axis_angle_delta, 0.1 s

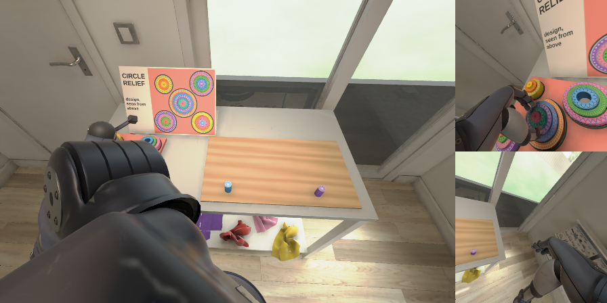R 499 -100 450, 0 0 -100, 100 0 0, 96, tips 15 -12 123, 21 106 124, 4 106 125, -13 107 122, -28 104 102. L 96 723 90, 2 5 -100, 8 -100 -4, 41, tips 15 -19 124, 24 -74 126, 6 -75 125, -10 -41 65, -22 -40 58. Base. Head 49 52. Camera 99 57 712, 40 47 -79, 75 -66 0

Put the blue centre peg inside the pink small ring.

right position: 0.0 -0.1 0.0
left position: 2.6 -4.1 0.5; rotation: -0.08 0.07 -0.99 4.5; gripper: 4.1; thumb: 0.0 0.0 0.0; index: 0.0 -0.1 0.0; ring: 0.0 0.0 0.0; little: 0.0 0.0 0.1
base: 0.0 0.0 0.0
